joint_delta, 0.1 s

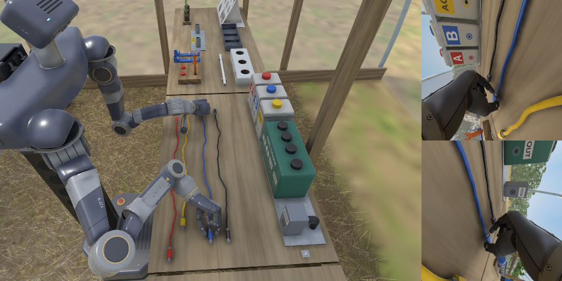R joints 56 66 -112 110 5 -96 46, 466 -322 18, 1 -74 -68, 100 2 0, 12, tips 15 29 125, 15 68 126, 7 43 75, -10 40 67, -21 39 59. L joints 11 5 -23 110 -45 -80 -9, 456 300 17, -2 73 -68, -100 -2 0, 10, tips 15 -30 125, 15 -66 126, 6 -44 75, -10 -41 66, -22 -39 59. Torso joints 559. Base. Camera 448 -692 845, 4 69 -72, 100 -5 0

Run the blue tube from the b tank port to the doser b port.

R501496495496495504503493t500504500i500495500m500500500r500500500l500500501 L500496500496499507504494t500496500i500505500m500500500r500500500l500500500 B500500500
